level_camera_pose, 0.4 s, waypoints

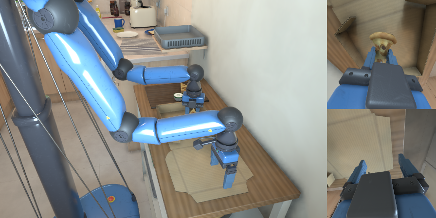R 188 636 576, 0 100 0, 23 0 -97, 94. L 126 652 932, 0 100 0, -98 0 22, 34. Base. Camera 717, -1 54 84, 100 1 0
R547659394500600500523500403094 L532663483500600500402500522034 B500500500

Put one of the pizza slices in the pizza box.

L532674483499600500402499522074
